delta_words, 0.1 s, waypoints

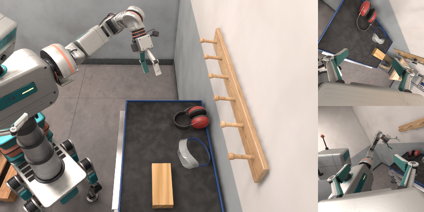R -436 571 513, 35 7 93, 89 30 -36, 144. L 0 796 918, 34 83 -45, 37 -56 -75, 144. Camera 1133, 3 74 67, 100 -4 0

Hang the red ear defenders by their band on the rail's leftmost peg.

R right 1 tipaway 0 open 1 L right 92 down 84 tipaway 4 cw 2 tipright 7
